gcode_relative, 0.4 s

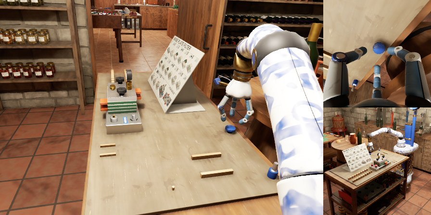R 637 -210 81, -1 2 -100, 5 -100 -2, 55, tips 0 -36 147, 31 18 147, -31 18 146. Base. Camera -16 223 479, 87 -21 -45, -22 -98 4

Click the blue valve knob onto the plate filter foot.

G91 G1 X4.1 Y-4.3 Z-14.5 A-0.1 B0.1 C-0.4 S55.3
